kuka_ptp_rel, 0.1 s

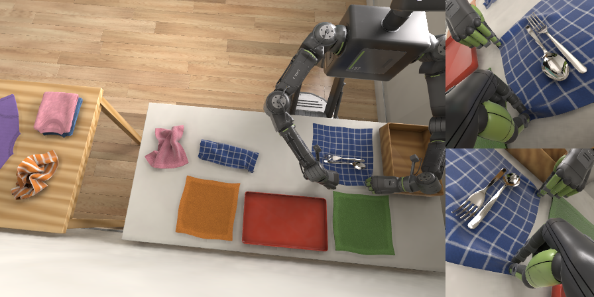R joints 77 33 -90 71 115 -60 -63, 535 -104 18, -1 0 -100, 0 100 0, 0, tips 15 39 125, 17 52 126, 6 44 65, -10 41 58, -21 40 52. L joints 56 26 -49 70 85 -81 -60, 536 110 16, 0 1 -100, 1 100 1, 0, tips 16 -41 122, 16 -55 124, 7 -45 63, -10 -43 56, -22 -42 51. Torso joints 370. Base. Camera 773 -537 1125, -29 -3 -96, -10 99 0

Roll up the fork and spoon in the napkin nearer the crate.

R: PTP_REL {A1 0.46, A2 0.45, A3 0.16, A4 0.94, A5 -0.05, A6 -0.46, A7 0.56}
R: SET_middle({middle_x 0.0, middle_y 1.0, middle_z -0.4})
L: PTP_REL {A1 0.06, A2 0.42, A3 0.18, A4 1.18, A5 0.07, A6 -0.29, A7 1.11}
L: SET_index({index_x 0.1, index_y 1.3, index_z -0.1})
